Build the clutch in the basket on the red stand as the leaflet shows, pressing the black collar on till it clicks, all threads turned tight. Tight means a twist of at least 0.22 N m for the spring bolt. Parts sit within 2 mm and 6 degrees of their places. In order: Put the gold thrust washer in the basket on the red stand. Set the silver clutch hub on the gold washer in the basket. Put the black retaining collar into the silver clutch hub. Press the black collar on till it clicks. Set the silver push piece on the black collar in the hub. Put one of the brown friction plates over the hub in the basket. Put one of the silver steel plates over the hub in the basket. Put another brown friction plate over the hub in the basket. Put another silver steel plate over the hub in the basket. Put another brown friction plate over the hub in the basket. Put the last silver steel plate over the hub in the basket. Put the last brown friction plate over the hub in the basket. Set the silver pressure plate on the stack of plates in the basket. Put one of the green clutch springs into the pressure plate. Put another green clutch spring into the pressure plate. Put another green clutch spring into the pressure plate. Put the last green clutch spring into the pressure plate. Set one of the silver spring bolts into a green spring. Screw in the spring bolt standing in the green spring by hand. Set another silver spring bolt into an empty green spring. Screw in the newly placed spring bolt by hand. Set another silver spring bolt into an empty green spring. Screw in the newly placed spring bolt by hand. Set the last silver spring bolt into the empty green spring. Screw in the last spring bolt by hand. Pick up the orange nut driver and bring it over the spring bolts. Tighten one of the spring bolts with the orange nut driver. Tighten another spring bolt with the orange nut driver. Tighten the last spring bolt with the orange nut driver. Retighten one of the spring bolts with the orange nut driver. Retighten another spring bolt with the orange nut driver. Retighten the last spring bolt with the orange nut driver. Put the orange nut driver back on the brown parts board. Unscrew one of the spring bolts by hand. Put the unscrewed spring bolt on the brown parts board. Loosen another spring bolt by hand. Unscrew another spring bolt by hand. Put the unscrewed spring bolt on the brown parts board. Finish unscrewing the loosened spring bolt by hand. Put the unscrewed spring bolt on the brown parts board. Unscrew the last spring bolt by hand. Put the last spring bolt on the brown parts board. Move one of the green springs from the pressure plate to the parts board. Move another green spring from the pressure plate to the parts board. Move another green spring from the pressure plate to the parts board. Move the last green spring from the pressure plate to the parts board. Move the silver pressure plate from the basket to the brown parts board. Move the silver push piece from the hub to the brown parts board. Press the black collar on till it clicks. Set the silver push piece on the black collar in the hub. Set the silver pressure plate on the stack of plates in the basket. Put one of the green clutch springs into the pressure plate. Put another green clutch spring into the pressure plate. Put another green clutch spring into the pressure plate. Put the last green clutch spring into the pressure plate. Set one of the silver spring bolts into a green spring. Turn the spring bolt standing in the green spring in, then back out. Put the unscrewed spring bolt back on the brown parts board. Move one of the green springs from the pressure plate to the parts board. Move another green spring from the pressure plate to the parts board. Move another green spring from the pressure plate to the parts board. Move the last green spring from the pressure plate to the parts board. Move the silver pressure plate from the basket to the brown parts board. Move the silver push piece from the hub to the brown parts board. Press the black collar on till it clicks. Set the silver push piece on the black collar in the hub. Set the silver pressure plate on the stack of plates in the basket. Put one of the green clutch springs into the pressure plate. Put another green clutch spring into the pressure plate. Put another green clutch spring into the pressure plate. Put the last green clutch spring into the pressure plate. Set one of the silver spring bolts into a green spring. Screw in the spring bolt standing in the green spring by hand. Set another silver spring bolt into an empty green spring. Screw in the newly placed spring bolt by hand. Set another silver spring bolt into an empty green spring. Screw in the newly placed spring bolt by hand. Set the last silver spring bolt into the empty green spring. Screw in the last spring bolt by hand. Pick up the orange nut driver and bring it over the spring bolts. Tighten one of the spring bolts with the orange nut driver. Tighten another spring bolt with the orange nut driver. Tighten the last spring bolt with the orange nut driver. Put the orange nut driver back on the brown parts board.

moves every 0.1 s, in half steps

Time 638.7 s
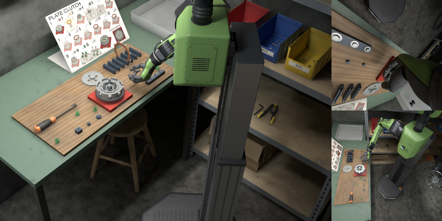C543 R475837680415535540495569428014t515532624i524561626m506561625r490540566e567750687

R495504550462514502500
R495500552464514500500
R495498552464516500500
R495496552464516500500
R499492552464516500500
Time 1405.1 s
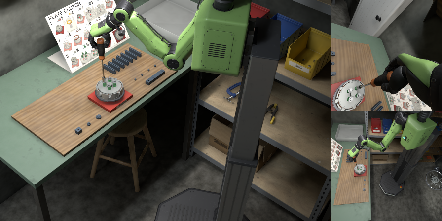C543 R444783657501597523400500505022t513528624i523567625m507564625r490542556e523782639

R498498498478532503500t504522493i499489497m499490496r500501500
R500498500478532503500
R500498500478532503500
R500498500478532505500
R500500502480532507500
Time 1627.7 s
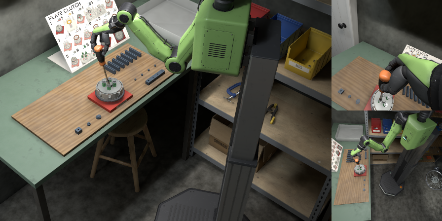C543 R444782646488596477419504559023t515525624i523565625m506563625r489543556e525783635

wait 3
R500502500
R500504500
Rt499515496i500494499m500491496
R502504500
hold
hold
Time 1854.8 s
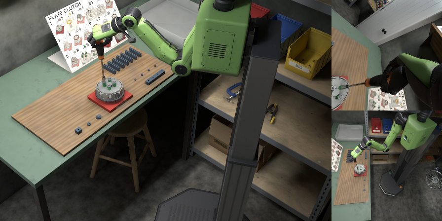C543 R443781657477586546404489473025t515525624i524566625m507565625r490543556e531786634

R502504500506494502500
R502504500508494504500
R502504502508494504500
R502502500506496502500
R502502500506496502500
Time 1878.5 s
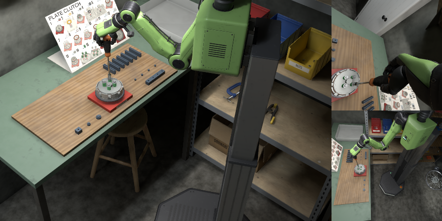C543 R450783663498592539400501492027t515525624i524566625m507567625r490544555e529784642

hold
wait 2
Rt504529490i498485495m499486494r500499501
Rt506542481i497478491m499479490
Rt506543480i497477491
Rt506543480m499479491
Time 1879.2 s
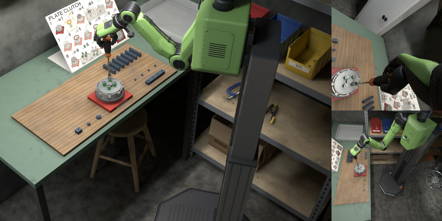C543 R450784663498592539400501492025t515525624i525565625m507566624r490543556e530784642

hold
Rr500501499
hold
hold
R498500500498502500500
R498500500494506500500
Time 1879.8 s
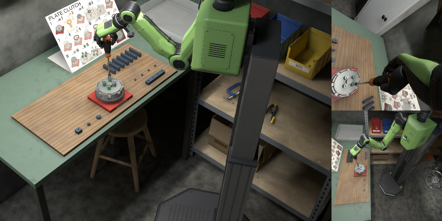C543 R450784663498592538400501493025t515526624i526565625m507566625r490544555e529784642

R500500500492510500500
R500500500492512500500
R500500500490512501500
R498500500490512501500t507543479i495477491
R498500500490512501500
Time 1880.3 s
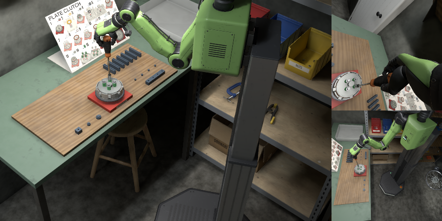C543 R450784663501595531400500503025t514525624i526564625m508566624r490544555e528783643

R498500500490512501500
R500500500490512501500t510544479
R500500502490512501500
R500500502490514501500
R498500500490512501500
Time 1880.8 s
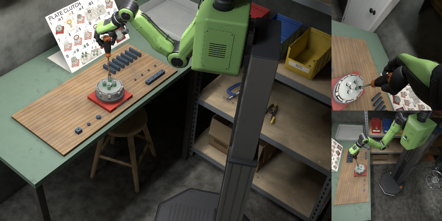C543 R450784663503597524401500514024t512525624i526563625m508567624r490544555e528783644

R498500500492512500500t513544479m497478491
R500500500494510500500
R500500500496506500500
Rt515544478i494478490
R500498500498502500500
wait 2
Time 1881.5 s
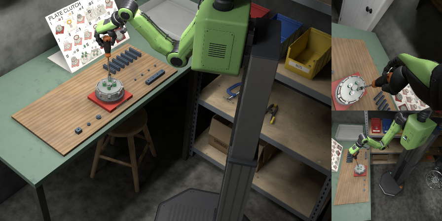C543 R450784663504598520402500518024t511526624i526563625m505566625r490544555e527782644

hold
R500498500498504500500t516544478i494477490
R500500500500502500500
R500500500502498500500
R500500500506492500500t517545477i494476489
R500500498508490500500
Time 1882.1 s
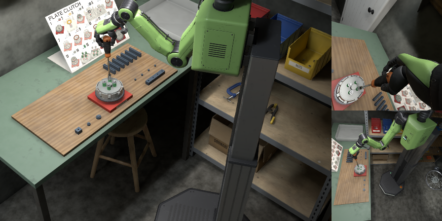C543 R450784663503597523401500514021t516527624i531564625m504562624r490544555e527783644

R500500498508488500500i492475488m500480491
R500502498510486499500t510542479i486470486m501488494
R500502498510486499500
R500502500510486499500i497469487
R500502502510488499500
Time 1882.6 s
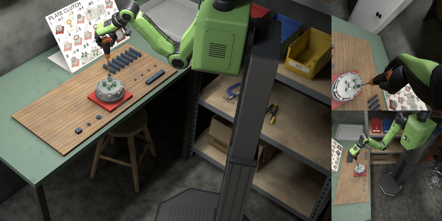C543 R450783662500595532400500501021t521528623i523569626m504560624r490544555e528783643

R500502502512486501500t506540480
R500502502512486501500
R502502502512488501500
R502504504510490501500t503538481
R500504504510490503500t501538482
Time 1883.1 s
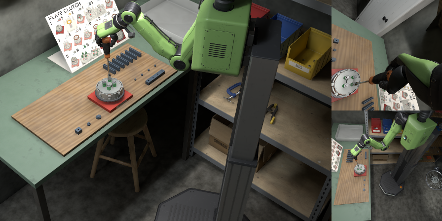C543 R450783662496592540401501489020t523530623i521571626m504560624r490544555e530784641

R500504504508494502500
R498502504504498502500t499537483
R498502504502500502500
Rt498536483i499466486m502487492
hold
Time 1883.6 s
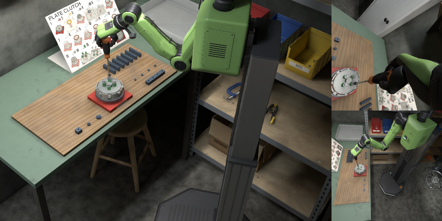C543 R450783662494591542401500487020t522530623i524570626m505560625r490544555e531785641

Rt497536483
Rt496537483i494466486m500488493
hold
hold
R500500500500502500500
hold
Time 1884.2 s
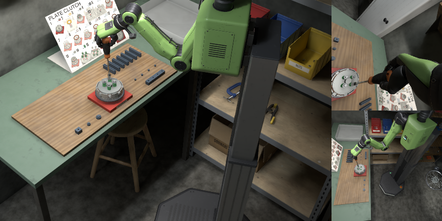C543 R450783662494591541401499487021t520529623i525570626m506561625r490544555e531785641

Rt497537483
hold
R500500500500502500500
Rt496537483i495467486
hold
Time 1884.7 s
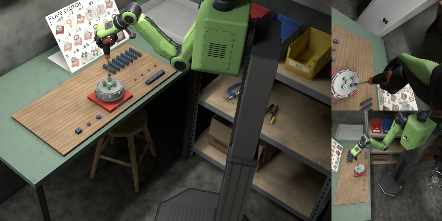C543 R450783661495591540401499488021t519529623i524570626m506561625r490544555e531785641

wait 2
R500500502502498500500t497520494i498483495m500493497
Rt501500500i501500500m501500500
Rt500499500i500502500m500502500
Rt500498500i499503500m500503500
Rt500497500i499503500m500505500
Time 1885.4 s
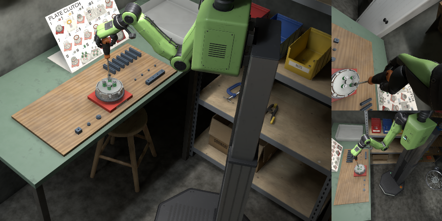C543 R450783662494591541401499487026t519527624i524573626m506563625r490544555e531785641

Rt499492500i499506500m500512500r500499502
Rt498486500i500513499m500518500r500499505
Rt497488500i500508499r500499506
Rt498492501i500503500m500508500r500499505
Rt498497501i500498500r500499505
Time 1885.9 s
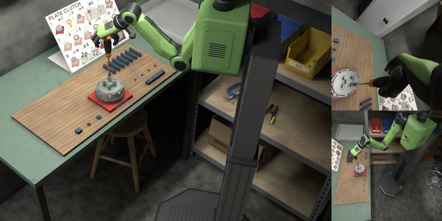C543 R450783662494591541401499487054t516513624i524583625m506581625r490542561e531785641

Rr500498504
hold
hold
Rr500500501
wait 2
R500502504500502500500
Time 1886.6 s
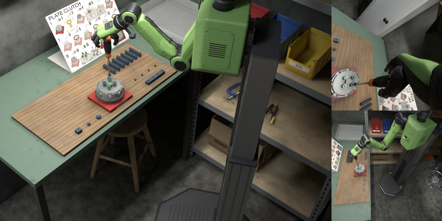C543 R450783662494591541401499487055t515512625i524581625m506582625r490540566e531785641

R500502506498506498500
R500502506490514499500
R500498506484522499500
R498498506482526499500
R498498504480528501500
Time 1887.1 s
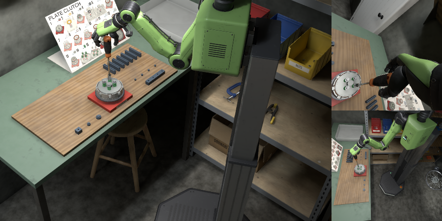C543 R450784663500595532400500501055t515512625i524581625m506582625r490540566e529784643

R500498504478530501500
R500498504480532503500
R500498504480532503500
R502500504480532505500
R500498504482532505500
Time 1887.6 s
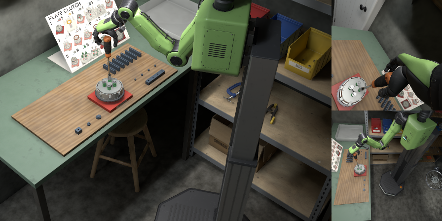C543 R450784663504599514404500529055t515512625i524581625m506582625r490540566e527782645

R500498504482532507500
R502498504482532509500
R502500504482532509500
R502500504482530509500
R502500504483530511500
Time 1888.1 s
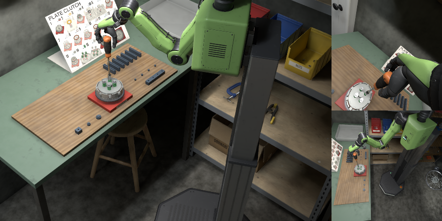C543 R450783663498600497416500555055t515512625i524581625m506582625r490540566e528782647

R504500502483530513500
R504502502483530515500
R504502504485530515500
R504500504485528517500
R504500502485526517500
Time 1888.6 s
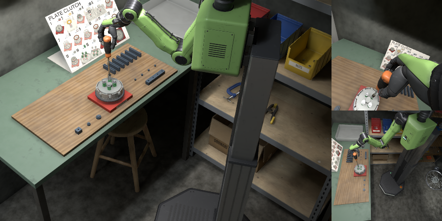C543 R450783664483597485434500575055t515512625i524581625m506582625r490540566e533783649

R504502502487524517500
R502502502491518513500
R502500500494510508500
R500500500496504504500
R500500500
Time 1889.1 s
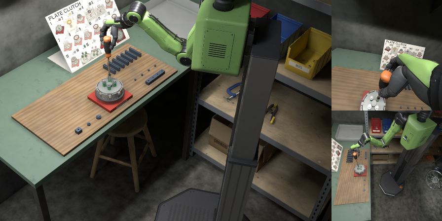C543 R451784664471594480444500583055t515512625i524581625m506582625r490540566e537785649

R500500500500500500500
hold
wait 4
Rt500505500i500495500m500495500
hold
Ri500495500m500495500
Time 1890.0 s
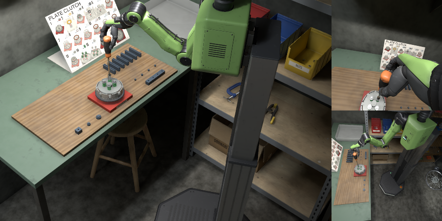C543 R451784664471594480444500583046t515516625i524577625m506577625r490540566e537785649

Rt500504500i500495500m500495500
Rt500504500i500495500m500495500
Rt500504500i500495500m500495500
Rt500505500i500495500m500495500
Rt500505500i500495500m500495500
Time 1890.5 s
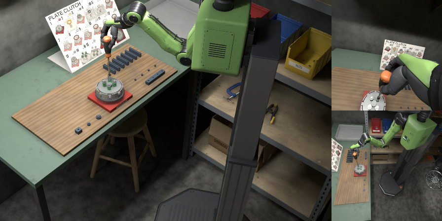C543 R451784664471594480444500583033t515522625i524570625m506570625r490540566e537785649

Rt500505500i500495500m500495500
Rt500505499i500495500m500495500
Rt500506499i500495500m500495500
Rt500501500i500501500m500495500
Rt500502500i500498500m501500500
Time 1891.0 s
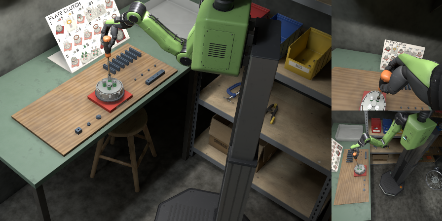C543 R451784664471594480444500583026t515524625i524567626m506564626r490540566e537785649

Rt501510498i499495499m500497499r500500499
Rt501518495i499491497m500494497r500500497
Rt501516496i499492498
Rt501516496i499491498m500492497r500500497
Rt501515496r500500497
hold
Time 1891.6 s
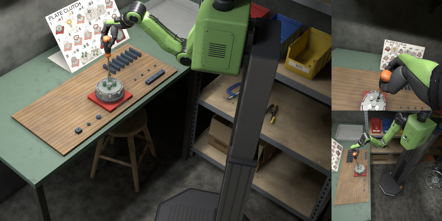C543 R451784664471594480444500583023t515526624i524565626m506564625r490540562e537785649

Rr500500497
hold
Rr500501497
hold
hold
R498500498502496496500t502516496r500501498
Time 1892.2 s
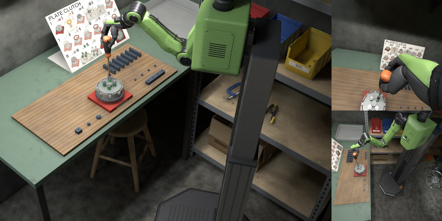C543 R451784664471594480444500583023t515526624i524565626m507564625r490541558e537785649

R498500498504494494500
R498500498506492492500
R498500498506490492500
R498498498508488492500
R498498500506490494500i498491497r499501500
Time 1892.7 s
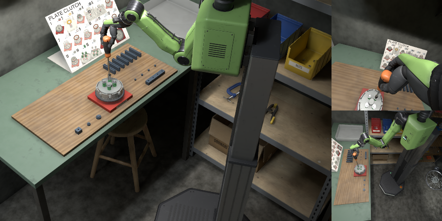C543 R450784664478596483438500579023t517526625i524565626m507563625r490542556e534784649

R498500500506492494500t500519495i498490497
R500500498504494496500t500521494i498489497m499492497
Rt500522494
Ri499488497
Rt499522493
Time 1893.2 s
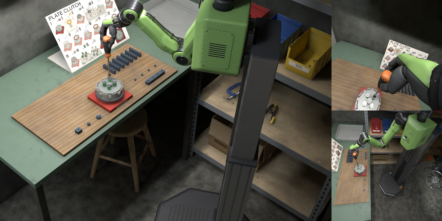C543 R450783664481597484435500576023t517526625i524566626m506563625r489543556e533783649

hold
hold
hold
R500500498498502500500t499520494
R500500500496506502500
